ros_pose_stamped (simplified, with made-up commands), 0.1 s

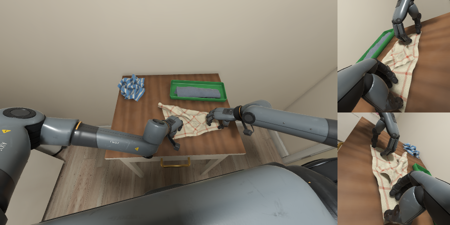R 392 -322 818, 3 3 -100, 65 76 4, 33, tips 17 22 124, 26 72 125, 6 72 124, -15 71 121. L 397 -111 818, 3 -4 -100, -68 73 -5, 32, tips 16 -23 124, 26 -72 125, 6 -71 125, -15 -71 121. Base. Head -13 56. Camera 117 -15 1437, 54 -12 -83, -22 -98 0
right_pose: {position: {x: 0.3919, y: -0.3216, z: 0.8183}, orientation: {x: 0.348, y: 0.937, z: 0.019, w: 0.010}}
right_gripper: {position: 0.0330}
right_thumb: {thumb_x: 0.0169, thumb_y: 0.0223, thumb_z: 0.1240}
right_index: {index_x: 0.0258, index_y: 0.0717, index_z: 0.1246}
right_middle: {middle_x: 0.0056, middle_y: 0.0718, middle_z: 0.1245}
right_ring: {ring_x: -0.0148, ring_y: 0.0715, ring_z: 0.1214}
left_pose: {position: {x: 0.3971, y: -0.1108, z: 0.8182}, orientation: {x: -0.369, y: 0.929, z: -0.022, w: 0.006}}
left_gripper: {position: 0.0324}
left_thumb: {thumb_x: 0.0165, thumb_y: -0.0226, thumb_z: 0.1240}
left_index: {index_x: 0.0258, index_y: -0.0717, index_z: 0.1249}
left_middle: {middle_x: 0.0056, middle_y: -0.0713, middle_z: 0.1249}
left_ring: {ring_x: -0.0147, ring_y: -0.0710, ring_z: 0.1213}
base: {forward: 0.0000, left: 0.0000, turn_left: 0.000}
head: {pan: -0.223, tilt: 0.985}

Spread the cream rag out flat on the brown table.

right_pose: {position: {x: 0.3934, y: -0.3203, z: 0.8147}, orientation: {x: 0.348, y: 0.937, z: 0.022, w: 0.010}}
right_gripper: {position: 0.0253}
right_thumb: {thumb_x: 0.0169, thumb_y: 0.0268, thumb_z: 0.1235}
right_index: {index_x: 0.0258, index_y: 0.0692, index_z: 0.1246}
right_middle: {middle_x: 0.0056, middle_y: 0.0703, middle_z: 0.1245}
right_ring: {ring_x: -0.0148, ring_y: 0.0672, ring_z: 0.1214}
left_pose: {position: {x: 0.3992, y: -0.1129, z: 0.8146}, orientation: {x: -0.369, y: 0.929, z: -0.023, w: 0.005}}
left_gripper: {position: 0.0217}
left_thumb: {thumb_x: 0.0173, thumb_y: -0.0280, thumb_z: 0.1229}
left_index: {index_x: 0.0258, index_y: -0.0666, index_z: 0.1244}
left_middle: {middle_x: 0.0056, middle_y: -0.0672, middle_z: 0.1244}
left_ring: {ring_x: -0.0143, ring_y: -0.0657, ring_z: 0.1213}
base: {forward: 0.0001, left: 0.0000, turn_left: 0.000}
